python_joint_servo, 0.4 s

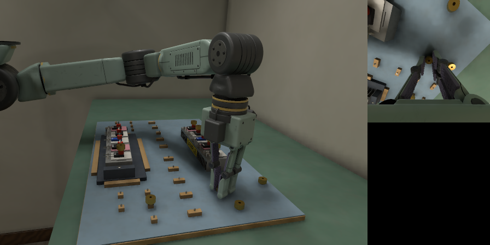R joints 14 98 83 83 83 99 -105, 551 -476 32, 0 1 -100, 14 -99 -1, 16. Torso joints 570. Base. Camera 214 -783 292, 58 76 -29, 80 -60 5
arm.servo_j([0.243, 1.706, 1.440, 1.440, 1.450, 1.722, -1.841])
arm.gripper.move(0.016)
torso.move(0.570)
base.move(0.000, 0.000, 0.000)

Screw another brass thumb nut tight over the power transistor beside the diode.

arm.servo_j([0.200, 1.752, 1.406, 1.503, 1.396, 1.750, -1.881])
arm.gripper.move(0.011)
torso.move(0.569)
